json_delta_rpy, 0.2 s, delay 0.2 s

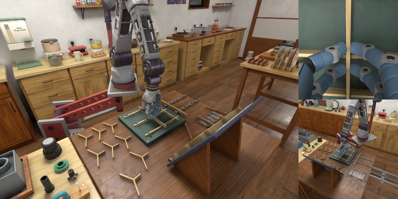R 441 -404 845, -6 -2 -100, 83 55 -6, 1, tips 18 -8 146, 18 9 146, -18 8 146, -18 -9 146. Base. Camera 356 -1079 1335, 10 86 -50, 99 -13 -2

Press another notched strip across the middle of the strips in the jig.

{"arm": {"position": {"x": 1.3, "y": -0.7, "z": -0.7}, "rotation": {"roll": -0.3, "pitch": -0.1, "yaw": 0.5}}}
